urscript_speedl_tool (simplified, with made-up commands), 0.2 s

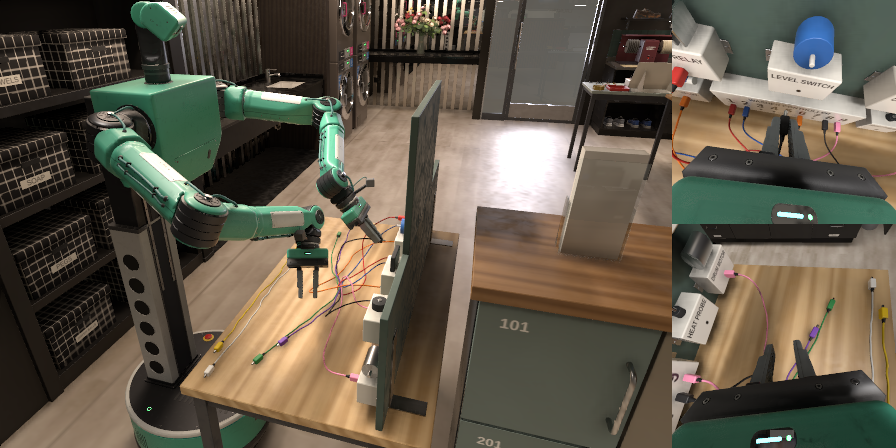R -82 706 994, 0 77 -64, -100 0 -1, 28. L 114 632 1176, 63 76 -19, -29 0 -96, 13. Base. Camera 1649, 0 45 89, 100 1 0

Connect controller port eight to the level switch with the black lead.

right: speedl(in_tool([0.018, 0.054, 0.042, -0.49, 0.01, 0.53]), a=5)
right: rq_move(191)
left: speedl(in_tool([0.023, 0.068, 0.033, 0.00, 0.00, 0.00]), a=5)
left: rq_move(255)
set_base([0.000, 0.000, 0.00])
